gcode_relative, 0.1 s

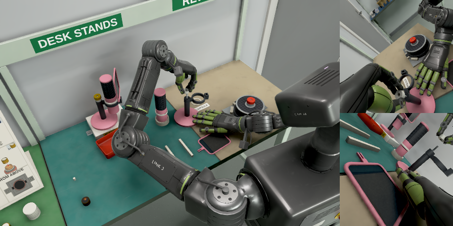R 421 19 764, 31 16 -94, 72 60 34, 31, tips 56 104 75, 26 144 97, 4 155 100, -17 145 98, -40 122 85. L 515 100 963, 0 0 -100, -17 99 0, 13, tips 16 -32 125, 24 -59 125, 6 -60 126, -10 -43 56, -22 -41 51. Base. Camera -218 433 1647, 67 -24 -71, -38 -92 -4

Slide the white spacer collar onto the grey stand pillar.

T1 G91 G1 X0.0 Y0.0 Z0.0 A0.0 B0.0 C0.0 S15.5
T2 G91 G1 X0.9 Y-2.0 Z-4.0 A-0.4 B-0.8 C-0.3 S0.5
